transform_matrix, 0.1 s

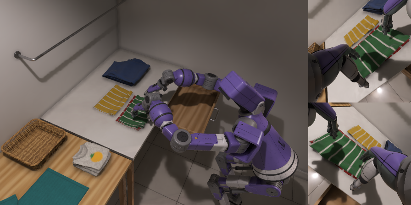R 690 47 904, -13 -1 -99, 96 24 -13, 90, tips 15 -6 125, 21 99 126, 4 99 125, -13 100 121. L 675 213 899, -14 -2 -99, -99 4 14, 90, tips 14 6 124, 21 -99 125, 4 -99 125, -12 -99 122. Base. Camera 125 1119 2032, 34 -64 -69, -86 -51 5
right matrix: -0.238 0.962 -0.134 0.690 0.971 0.239 -0.011 0.047 0.022 -0.132 -0.991 0.904; gripper: 0.090; thumb: 0.015 -0.006 0.125; index: 0.021 0.099 0.126; middle: 0.004 0.099 0.125; ring: -0.013 0.100 0.121
left matrix: -0.033 -0.990 -0.139 0.675 -0.999 0.036 -0.017 0.213 0.022 0.138 -0.990 0.899; gripper: 0.090; thumb: 0.014 0.006 0.124; index: 0.021 -0.099 0.125; middle: 0.004 -0.099 0.125; ring: -0.012 -0.099 0.122
base: 0.000 0.000 0.000

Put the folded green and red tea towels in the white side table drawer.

right matrix: -0.239 0.962 -0.134 0.690 0.971 0.239 -0.011 0.047 0.022 -0.132 -0.991 0.899; thumb: 0.015 -0.005 0.125
left matrix: -0.033 -0.990 -0.139 0.675 -0.999 0.036 -0.017 0.213 0.022 0.138 -0.990 0.894; thumb: 0.015 0.005 0.124
